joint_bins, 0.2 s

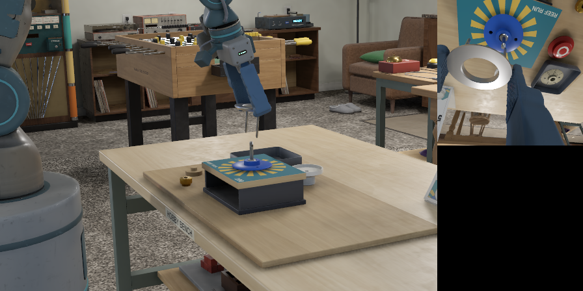R joints 4 10 120 12 33 -12, 526 -2 213, 29 10 -95, 0 99 10, 72. Torso joints 145. Camera -70 -1352 460, 36 91 -22, 93 -37 -4

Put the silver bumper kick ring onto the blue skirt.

119 129 141 138 101 121 178 128
